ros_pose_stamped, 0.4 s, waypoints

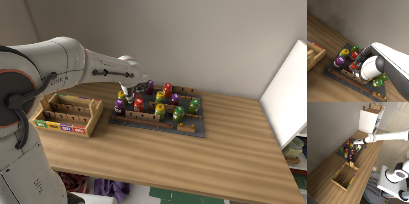R 600 -84 174, 8 1 -100, 100 -4 8, 13, tips 21 49 176, 34 83 177, 9 84 177, -14 57 94, -30 55 85. Base. Camera -43 -206 743, 74 2 -67, 9 -99 7
pose: {position: {x: 0.5997, y: -0.0837, z: 0.1745}, orientation: {x: 0.720, y: 0.693, z: 0.032, w: 0.021}}
gripper: {position: 0.0127}
thumb: {thumb_x: 0.0210, thumb_y: 0.0492, thumb_z: 0.1765}
index: {index_x: 0.0337, index_y: 0.0829, index_z: 0.1774}
middle: {middle_x: 0.0090, middle_y: 0.0835, middle_z: 0.1774}
ring: {ring_x: -0.0138, ring_y: 0.0568, ring_z: 0.0937}
little: {little_x: -0.0299, little_y: 0.0554, little_z: 0.0850}
base: {forward: 0.0000, left: 0.0000, turn_left: 0.000}

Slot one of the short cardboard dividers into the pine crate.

pose: {position: {x: 0.6115, y: -0.1493, z: 0.0945}, orientation: {x: 0.720, y: 0.692, z: 0.029, w: 0.027}}
thumb: {thumb_x: 0.0206, thumb_y: 0.0490, thumb_z: 0.1758}
index: {index_x: 0.0337, index_y: 0.0835, index_z: 0.1775}
middle: {middle_x: 0.0095, middle_y: 0.0840, middle_z: 0.1772}
ring: {ring_x: -0.0139, ring_y: 0.0575, ring_z: 0.0933}
little: {little_x: -0.0298, little_y: 0.0553, little_z: 0.0843}
base: {forward: -0.0001, left: 0.0000, turn_left: 0.000}
